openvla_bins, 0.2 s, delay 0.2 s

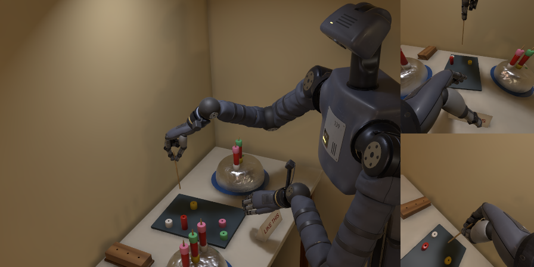R -88 84 1613, -7 91 40, -97 -15 17, 0, tips 16 41 124, 16 56 126, 5 53 124, -10 40 66, -21 39 60. L 217 236 1593, 13 33 93, 99 -1 -13, 96, tips 15 12 123, 21 -106 124, 4 -106 125, -13 -107 122, -28 -104 102. Camera 1907, -7 -88 -48

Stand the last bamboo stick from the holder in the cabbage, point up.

145 103 151 128 124 126 0 128 128 128 128 128 128 128 128 128 128 128 128 128 128 128 128 128 128 128 128 128 255 128 128 128 128 128 128 128 128 128 128 128 128 128 128 128
